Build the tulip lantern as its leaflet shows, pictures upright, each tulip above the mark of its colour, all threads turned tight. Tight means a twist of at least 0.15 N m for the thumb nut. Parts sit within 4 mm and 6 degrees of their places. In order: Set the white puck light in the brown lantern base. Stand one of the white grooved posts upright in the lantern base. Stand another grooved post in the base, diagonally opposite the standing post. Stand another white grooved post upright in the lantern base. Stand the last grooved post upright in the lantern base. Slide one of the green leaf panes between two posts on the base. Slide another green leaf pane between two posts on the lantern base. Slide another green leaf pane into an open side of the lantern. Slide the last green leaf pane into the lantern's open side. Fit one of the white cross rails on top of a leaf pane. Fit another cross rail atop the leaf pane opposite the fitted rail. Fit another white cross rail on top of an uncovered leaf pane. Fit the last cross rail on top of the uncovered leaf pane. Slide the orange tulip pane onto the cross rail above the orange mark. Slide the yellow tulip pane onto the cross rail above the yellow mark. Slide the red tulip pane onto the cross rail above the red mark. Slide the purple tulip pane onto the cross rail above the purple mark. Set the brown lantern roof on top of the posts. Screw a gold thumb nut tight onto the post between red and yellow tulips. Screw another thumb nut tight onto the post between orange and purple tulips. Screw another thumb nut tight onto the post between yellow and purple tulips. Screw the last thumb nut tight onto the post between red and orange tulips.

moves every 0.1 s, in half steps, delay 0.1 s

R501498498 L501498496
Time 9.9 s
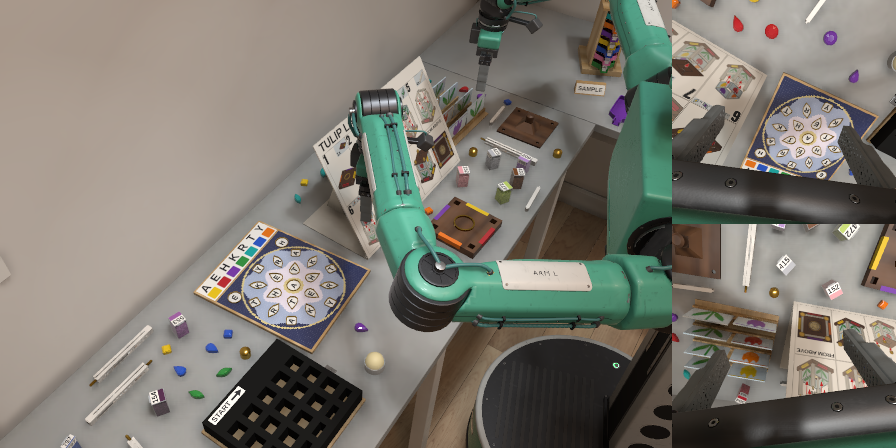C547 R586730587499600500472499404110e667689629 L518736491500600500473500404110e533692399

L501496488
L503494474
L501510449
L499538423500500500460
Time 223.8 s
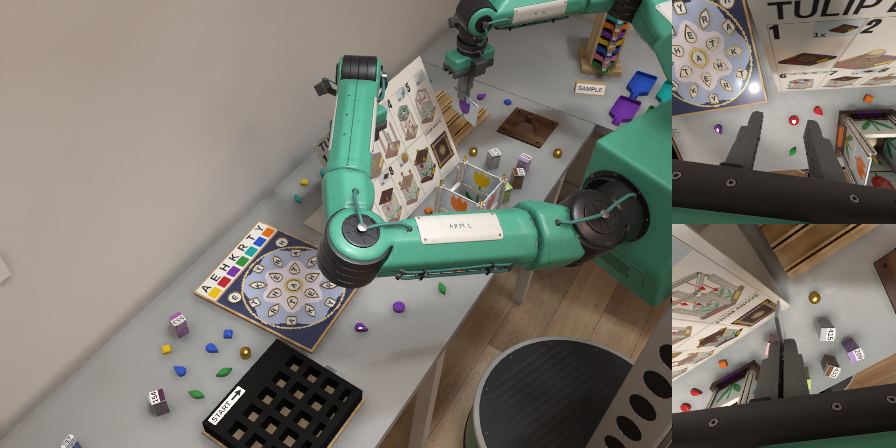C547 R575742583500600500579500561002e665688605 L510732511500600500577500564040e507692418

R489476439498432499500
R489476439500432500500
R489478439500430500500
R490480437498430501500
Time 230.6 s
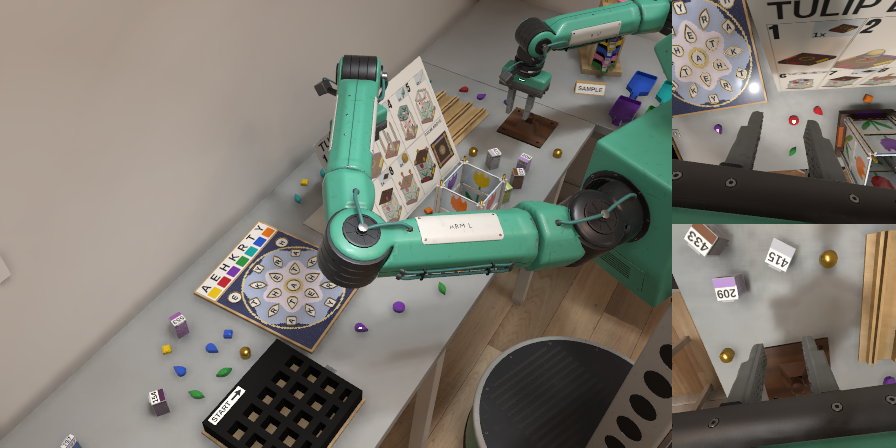C547 R618765600500600500419500559035e709707615 L510732511500600500577500564040e507692418

R564516581
R547508558e545502495
R530502535e524498496
R514500516e509496498
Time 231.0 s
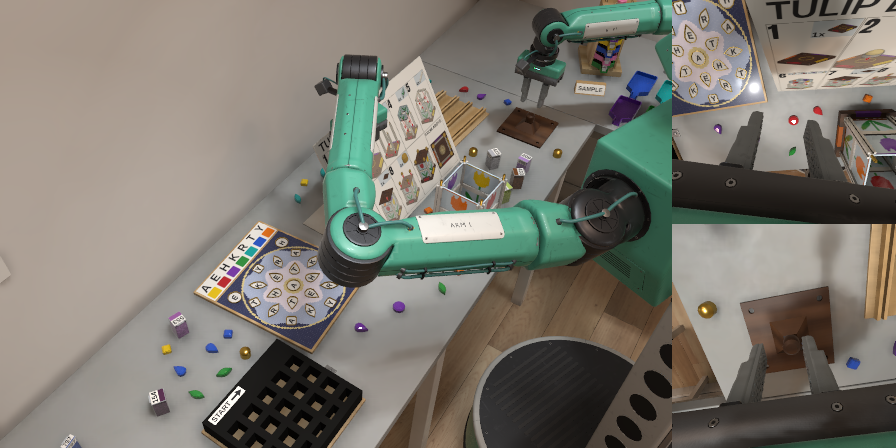C547 R629767614500600500419500559035e721708614 L511732511500600500577500564040e507692418

hold
hold
hold
hold
hold
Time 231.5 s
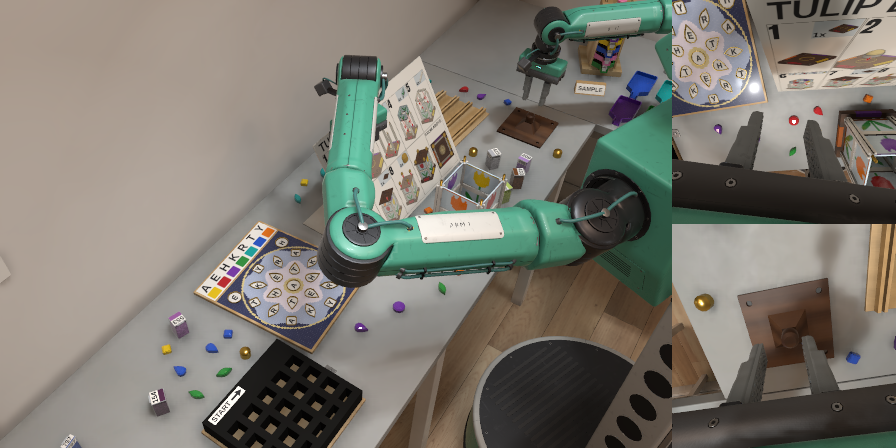C547 R629768614500600500419500559035e721707614 L510732511500600500577500564040e507692418

R501498498
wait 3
R505510505
R509526513500498500500
R515548522
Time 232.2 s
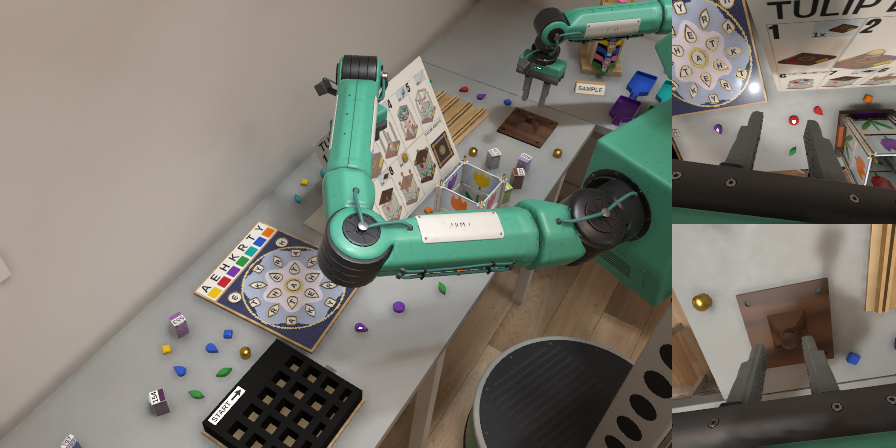C547 R630770616500600500419500559035e721709614 L510732511500600500577500564040e507692418

R516564527
R510562517
R505550505
R502534499
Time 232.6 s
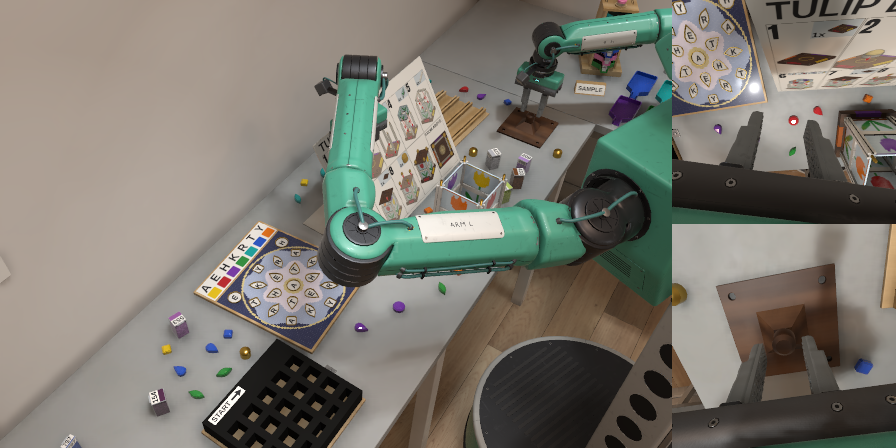C547 R632783620500600500419500558035e722714613 L510732511500600500577500564040e507692418

R501520498
R501512498
R502506499
hold
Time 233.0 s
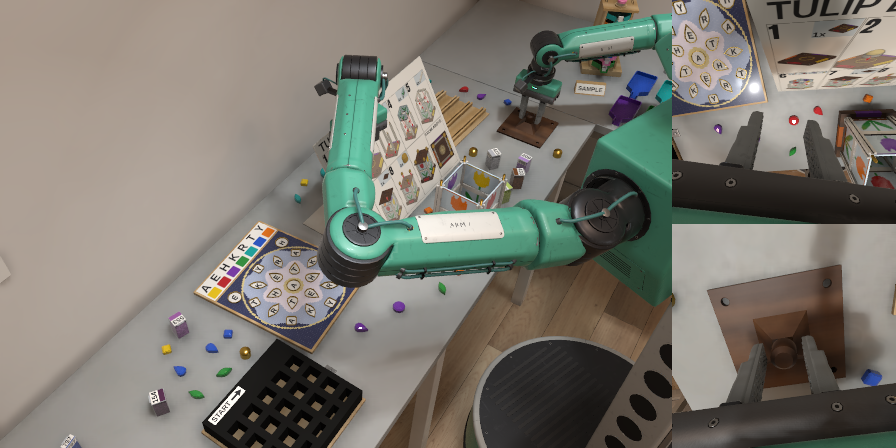C547 R632787619500600500419500558035e722716613 L510732511500600500577500564040e507692418

hold
R501498498499500502465
hold
R502498499500500500500
hold
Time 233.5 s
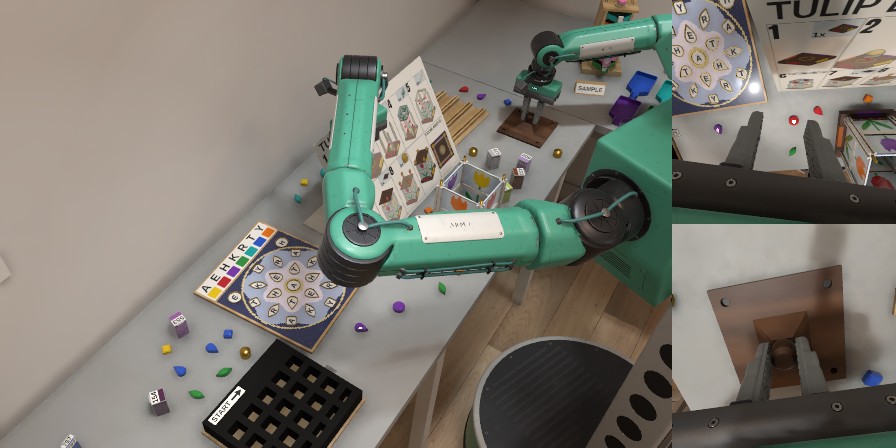C547 R632787619500600500419500558023e722716613 L510732511500600500577500564040e507692418

hold
hold
R502482501
R501462498
R496430493
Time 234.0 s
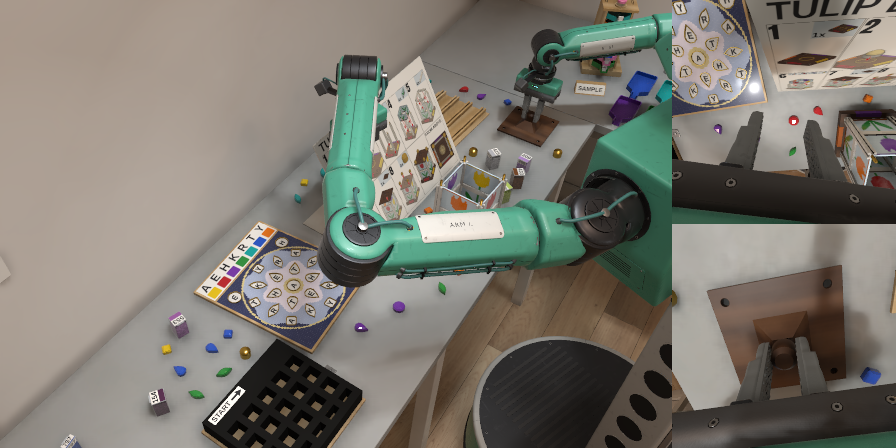C547 R632783619500600500419500558023e723715613 L510732511500600500577500564040e507692418

R489406485e491458504
R474396466
R457402443
R445416426501502498500
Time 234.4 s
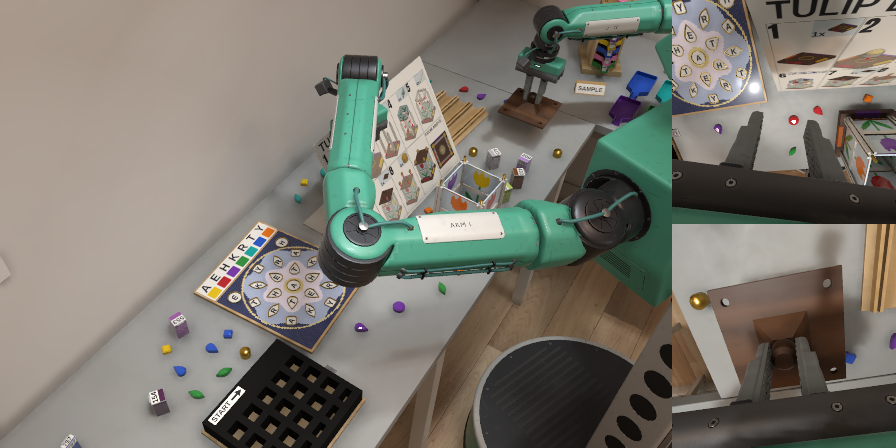C547 R627765614500600500419500558023e721708614 L511732511500600500577500564040e507692418

R437428417
R432440412
R431448409e410468497
R430454405499502502500e405468492
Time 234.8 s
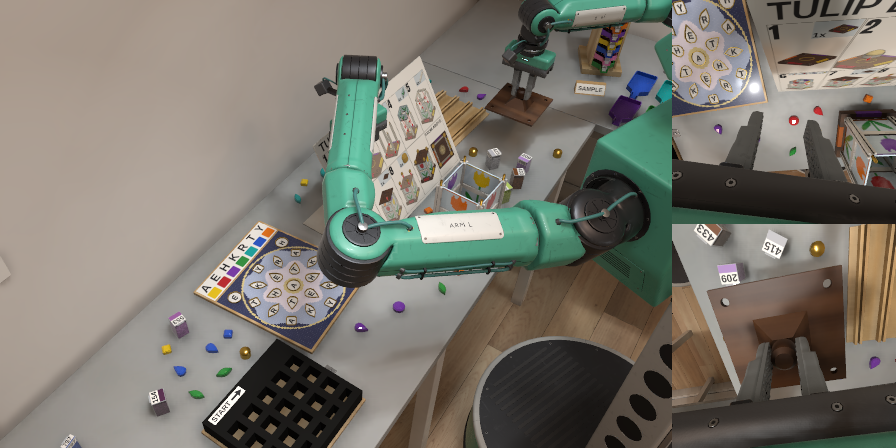C547 R611749594500600500419500559023e700699615 L510732511500600500577500564040e507692418

R428460405e402474487
R428464403500502500500e396474479
R428468405e394478472
R426472402e392478463
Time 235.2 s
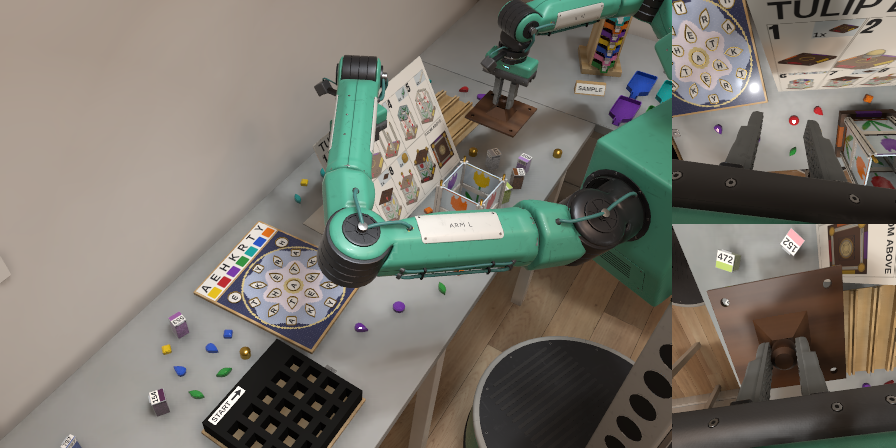C547 R594741573501600500420500560023e677692610 L510732511500600500577500564040e507692418

R428478403499502502500
R431482408
R434484412
R434490412
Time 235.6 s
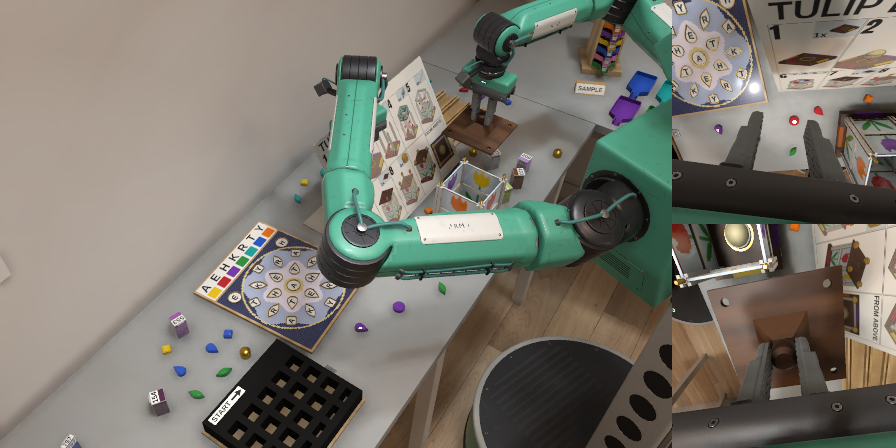C547 R579738555500600500421500561023e660689603 L510732511500600500577500564040e507692418

R435494410500502500500
R436502413
R442510421
R459518444
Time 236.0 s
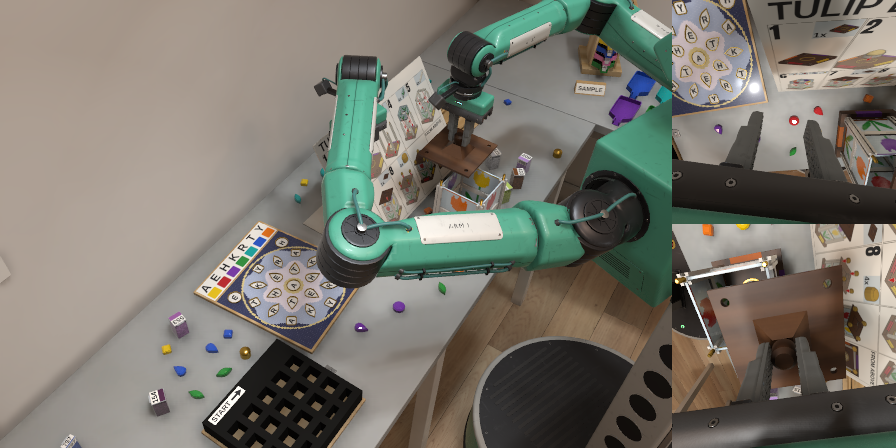C547 R563738534501600500421501562023e637688587 L510732511500600500577500564040e507692419

R479518468
R493510488
R501502498
hold
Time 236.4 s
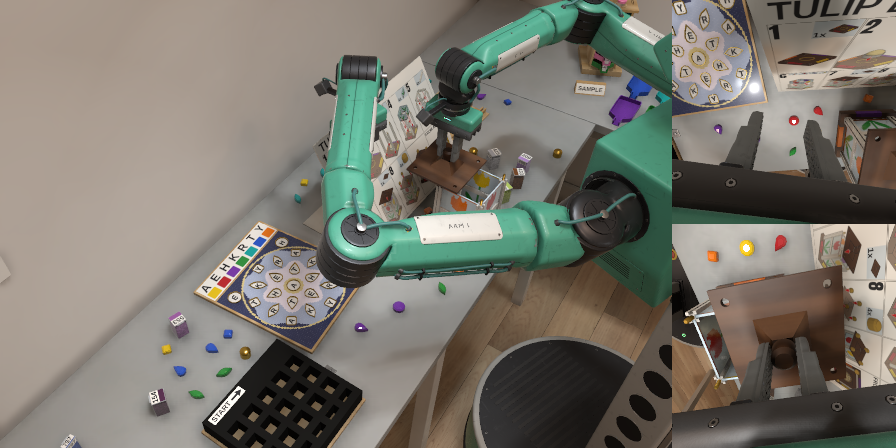C547 R559741530500600500421500562023e633690584 L510732511500600500577500564040e507692419

hold
hold
hold
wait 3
R513498497
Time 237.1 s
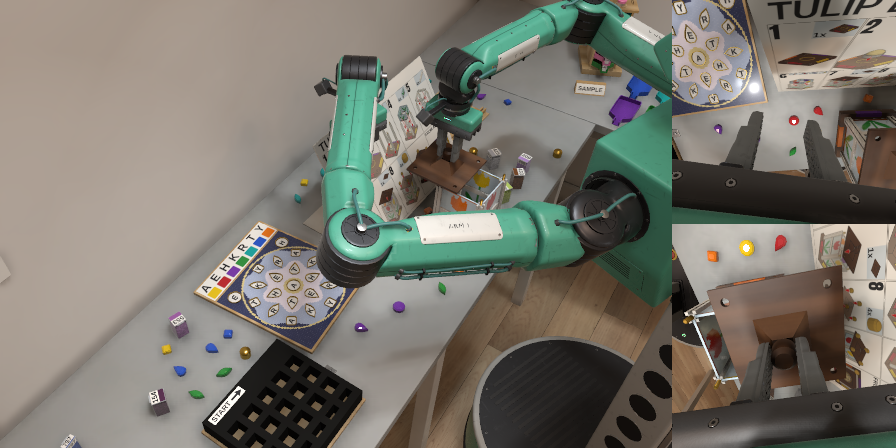C547 R559741530501600500421501562023e633690584 L510732511500600500577500564040e507692419

R525500492
R536500489499502502500
R543500484
R548502482
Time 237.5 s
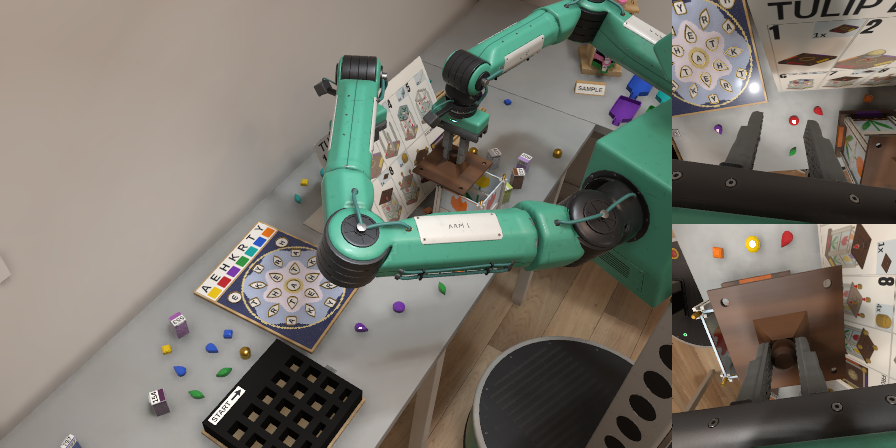C547 R565741528500600500422500562023e636689586 L510732511500600500577500564040e507692419

R546502481
R537500487
R525500490
R514500493
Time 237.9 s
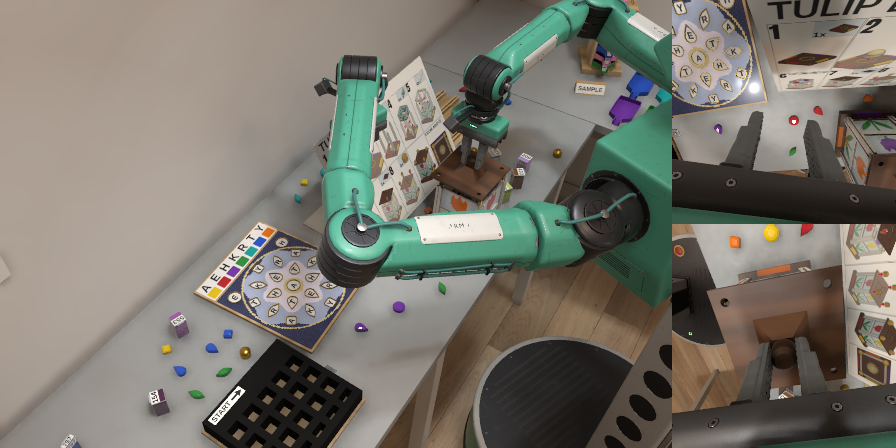C547 R573742524499600500422500562023e639689589 L510732511500600500577500564040e507692419

R507498498
hold
hold
R502500501
R502504501
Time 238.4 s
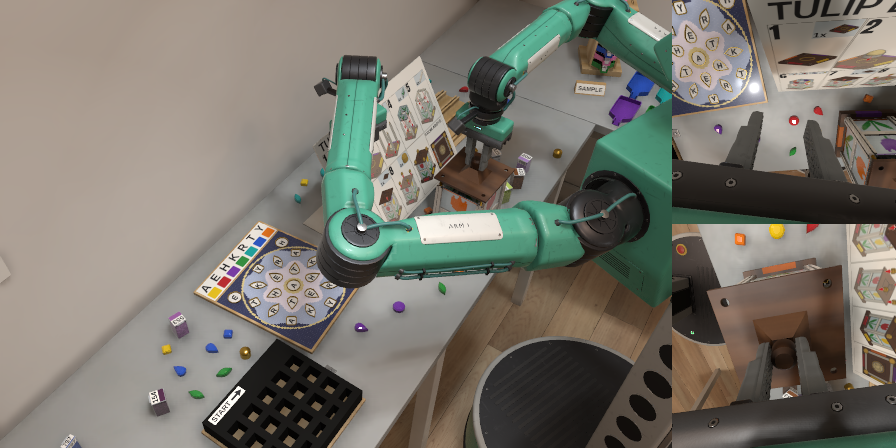C547 R574742524500600500422500562023e639689589 L510732511500600500577500564040e507692419

R504508499
R504508499
R502508499
R502508499
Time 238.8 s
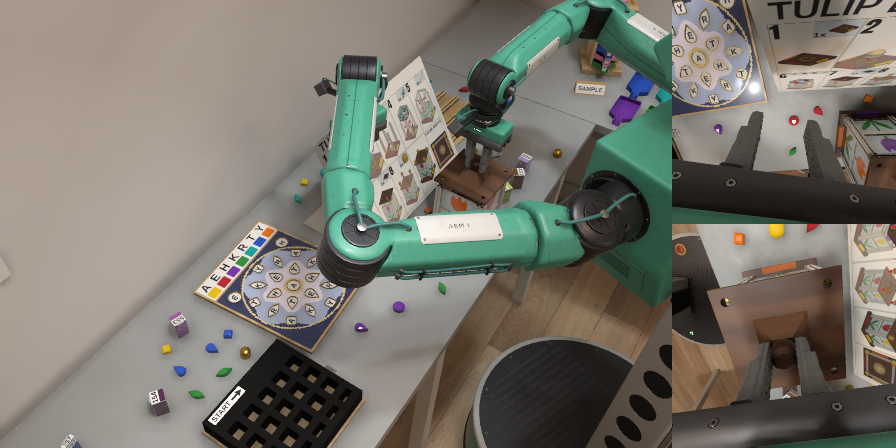C547 R574744524500600500422500562023e639690589 L510732511500600500577500564040e507692419

R502506499
R504506501
R504508501
R502508499
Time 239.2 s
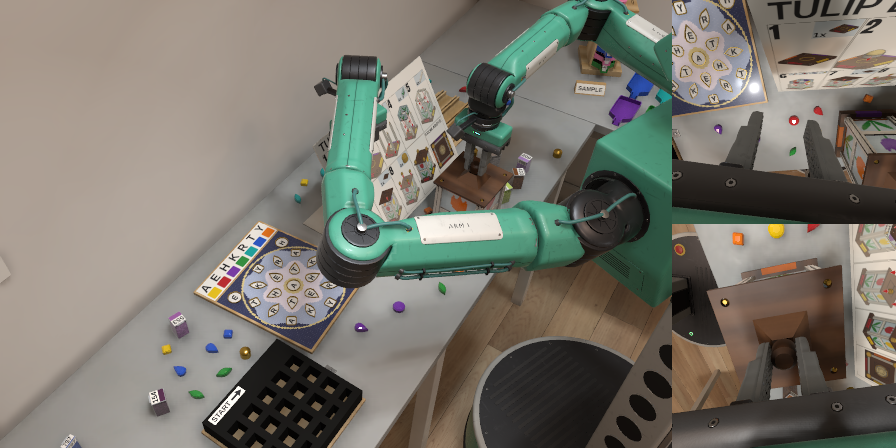C547 R574746524500600500422500562023e639691589 L510732511500600500577500564040e507692419

R502506499
hold
R504500499499500502512
hold
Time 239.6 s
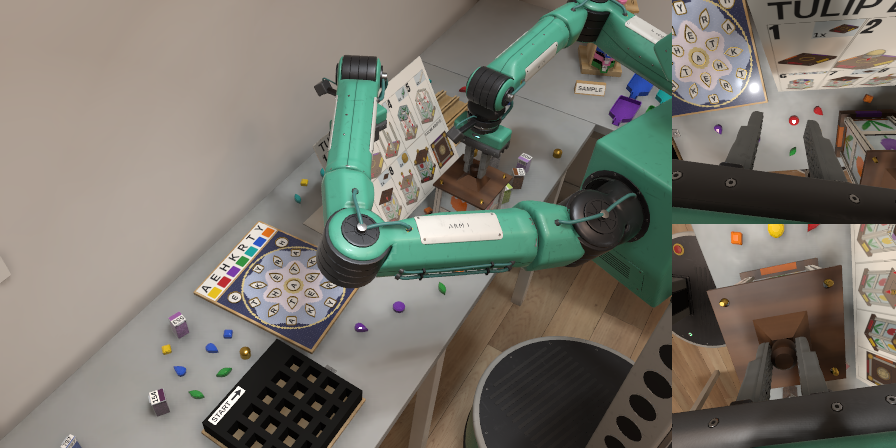C547 R574748524500600500422500562025e639692589 L510732511500600500577500564040e507692419

R502498501500500500500
R502498501
hold
hold
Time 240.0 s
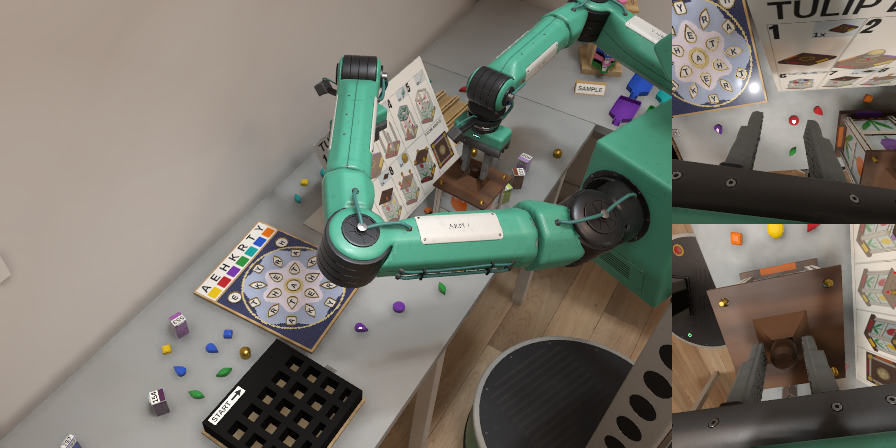C547 R574748524499600500422500562035e639692589 L510732511500600500577500564040e507692419

R504482499
R506464502
R519458515500494500500
R537464532500490500500
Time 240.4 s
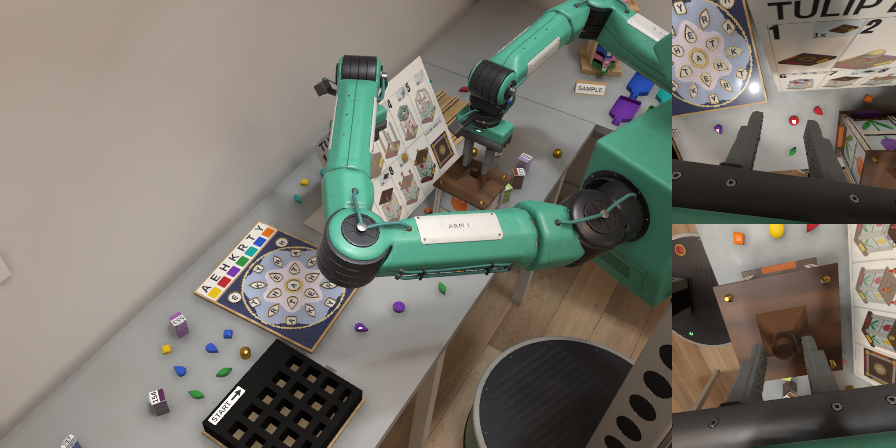C547 R575742525499600500421500561035e641689590 L510732511500600500577500564040e507692419

R555490552500484500500
R568520565500478500495
R578542572500474500500e584530559
R585550578500470500500e596532558
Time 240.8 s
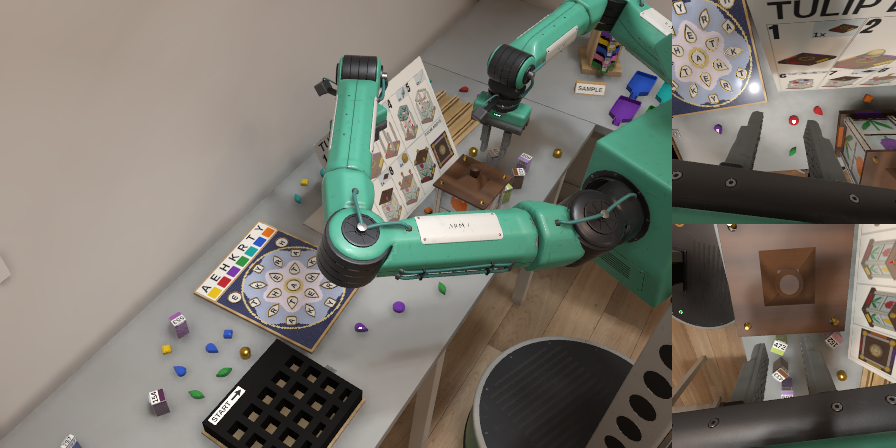C547 R589745538499600500412499548030e656692602 L510732511500600500577500564040e507692419

R587552579500464500500
R587554579500462500500
R585556578500462500500
R584556580500462500500
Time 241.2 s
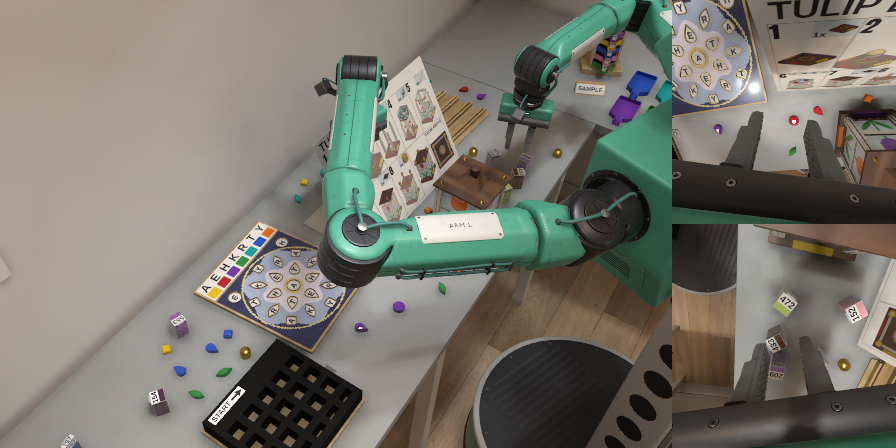C547 R608758556499600500402499522030e681701612 L510732511500600500577500564040e507692418

R584554580501462498500
R586552581501464498500
R586550581500464500500e627520504
R586546581500466500500
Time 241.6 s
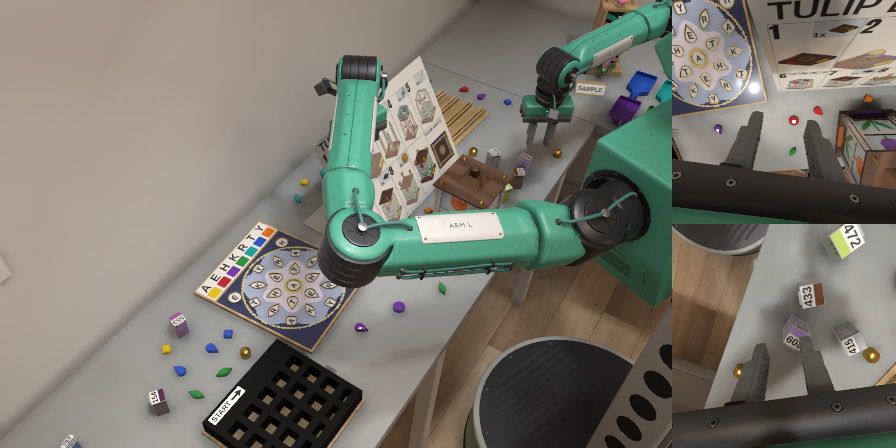C547 R626770574499600499400499494030e709708615 L510732511500600500577500564040e507692418

R585538578500472500500
R578530572500476500500
R558518554502484501500
R536508534502490501500
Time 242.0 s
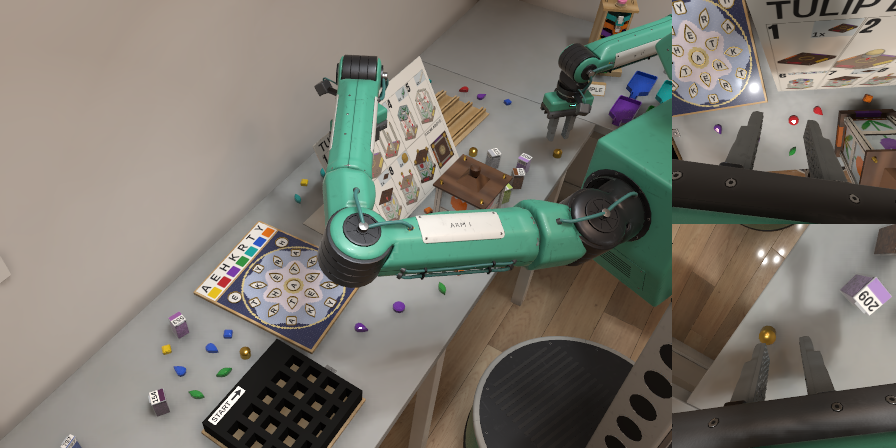C547 R643777589499600499403499477030e732711611 L511732511500600500577500564040e507692418

R517500515
hold
R501498498
hold
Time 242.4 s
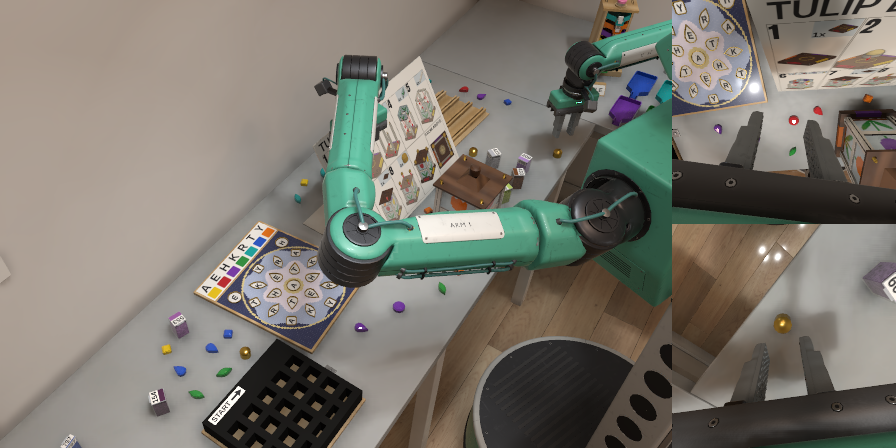C547 R645777591499600500403499475030e734711611 L510732511500600500577500564040e507692418

hold
L502498499
R501500498
R499500498
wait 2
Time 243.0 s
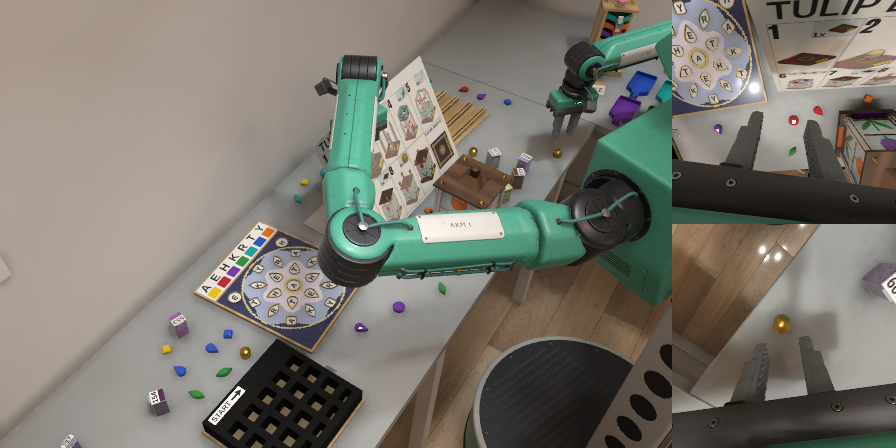C547 R644777591499600500403499475030e734711611 L510732511500600500577500564040e507692418

hold
R504518499
R507540498
R507556498
R504560499500500500500e489518501
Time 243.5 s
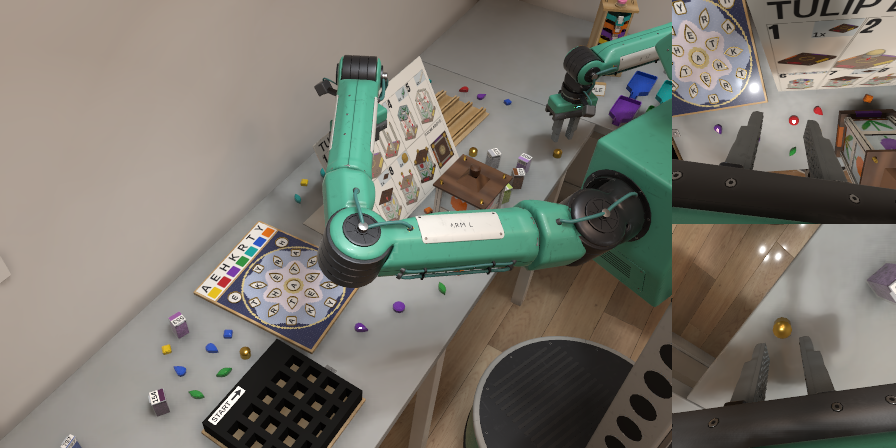C547 R645783591500600500403500475030e734715611 L510732511500600500577500564040e507692418

R502548499e489516501
R501528498e494514500
R501514498
R502506499500500500500
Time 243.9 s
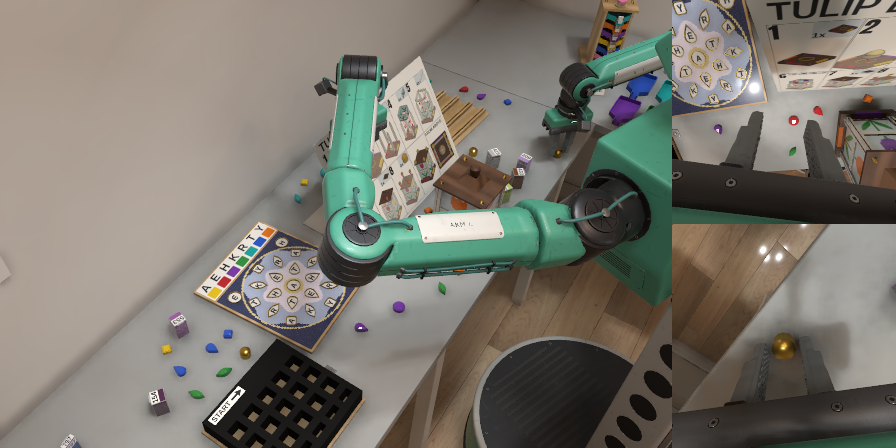C547 R645792590500600500403500475030e733717611 L510732511500600500577500564040e507692418

hold
R502500499500500500470
hold
hold
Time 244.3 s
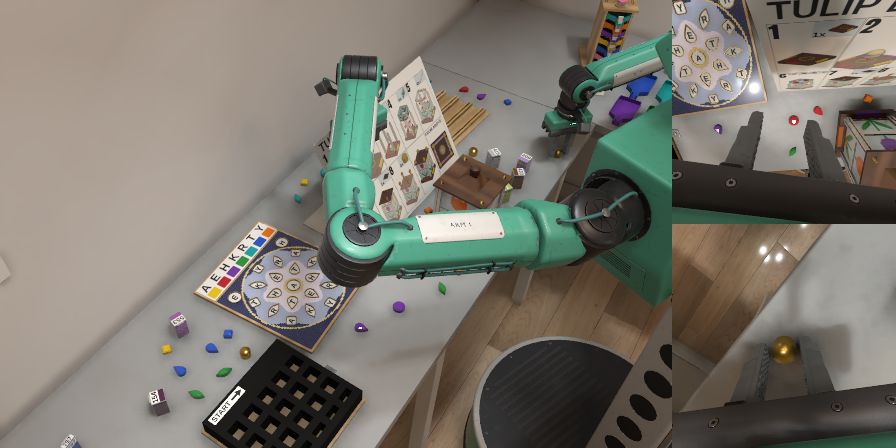C547 R645793590500600500403500475022e733717611 L510732511500600500577500564040e507692418

hold
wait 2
R500482500
R500462500500498500500
R499432496500492500500
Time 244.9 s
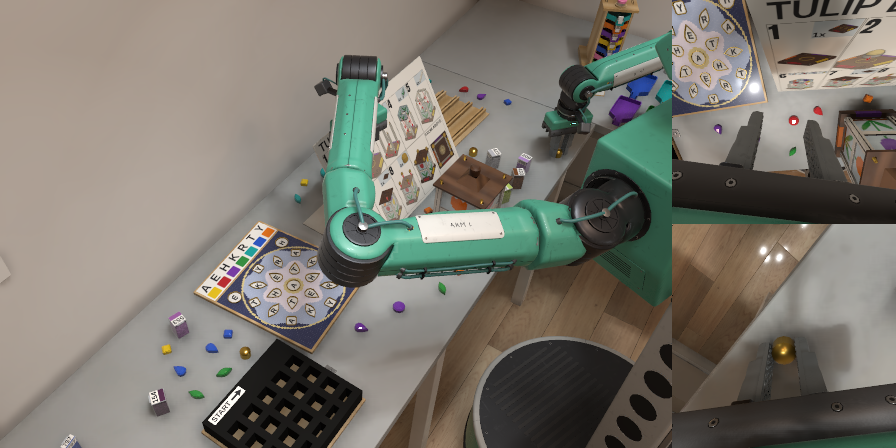C547 R645790591500600500403500474022e733716611 L510732511500600500577500564040e507692418

R493406488500482500500
R478394472500468500500
R463398453500454500500e445450514 Le499500502
R448408437500444500500
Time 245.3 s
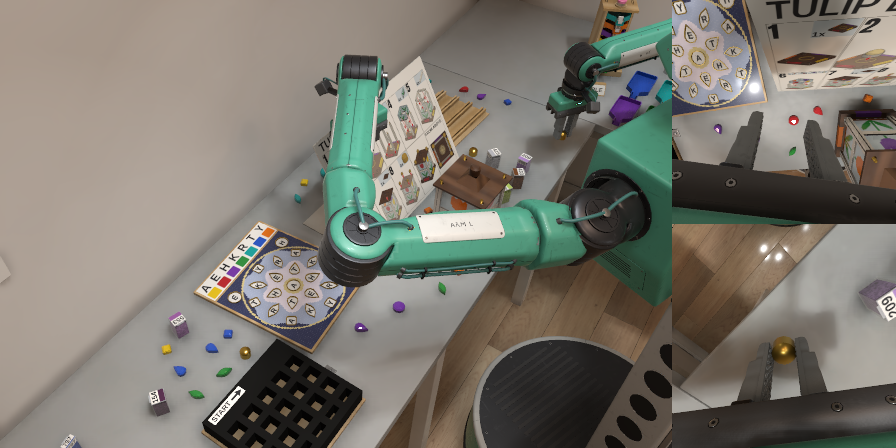C547 R642771586500600500410500457022e728707613 L511732511500600500577500564040e507692418

R441420427500440500500
R434432421500438500500
R431442416498436499500
R430450413498434499500e375466494
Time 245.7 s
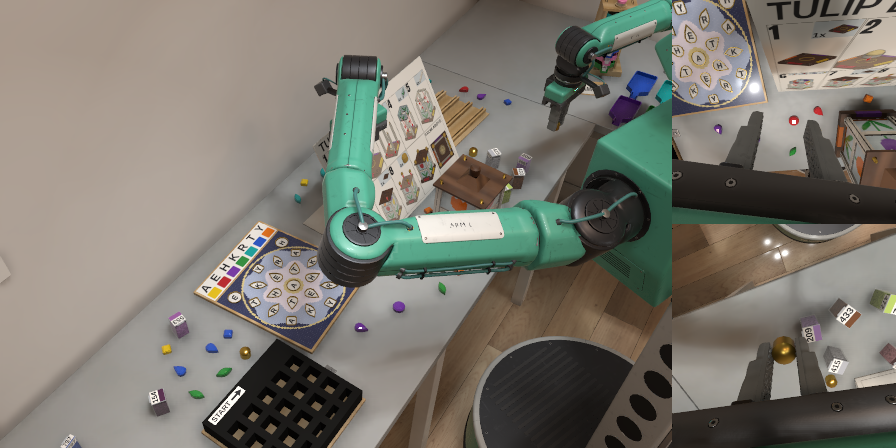C547 R627754570500600500438500421022e704699615 L510732511500600500577500564040e507692418

R430456413500434500500e375468486
R429464409499434502500e374480477
R425470408499434502500e374486469
R425476408499438502500e376486459
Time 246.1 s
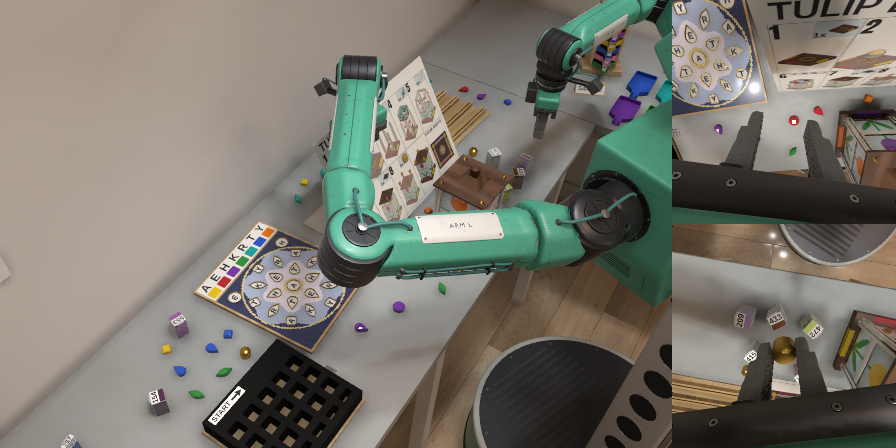C547 R611745551501600500485500401022e676692610 L510732511500600500577500564040e507692418

R425484406498442501500
R428496411498450501500
R438510422499460502500
R456518445499472502500
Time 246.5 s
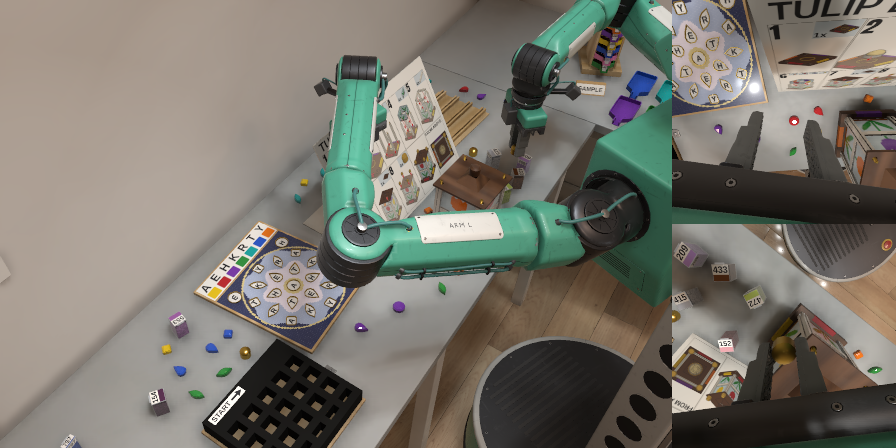C547 R594743531501600500526499404022e651692599 L510732511500600500577500564040e507691418

R477520469499484502500
R494512490499494502500
R502502499
R504498501500500500500
